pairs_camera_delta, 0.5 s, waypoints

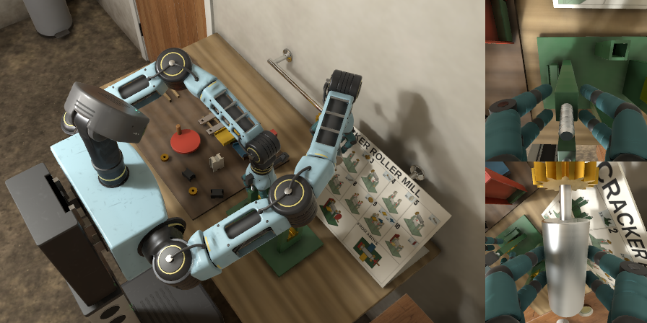R 237 -46 1281, 1 58 81, 100 -3 2, 42, tips 19 -29 130, 19 29 131, -19 29 131, -19 -29 131. L 50 90 1373, -1 57 82, 58 67 -46, 33, tips 19 25 131, 19 -25 131, -19 -25 131, -19 25 131. Base. Camera 2119, -1 -57 -82

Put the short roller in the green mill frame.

R: position x=-2 y=-3 z=-6 rotation rx=+0.4 ry=+0.1 rz=-0.1 grip=-15 thumb thumb_x=+0 thumb_y=+31 thumb_z=-12 index index_x=+0 index_y=-45 index_z=-24 middle middle_x=+0 middle_y=-45 middle_z=-24 ring ring_x=+0 ring_y=+45 ring_z=-23 | L: position x=-2 y=-71 z=-75 rotation rx=+0.0 ry=-1.1 rz=-1.8 grip=+1 thumb thumb_x=+0 thumb_y=+0 thumb_z=+0 index index_x=+0 index_y=+0 index_z=+0 middle middle_x=+0 middle_y=+0 middle_z=+0 | base forward=+0 left=+0 turn_left=+0.0
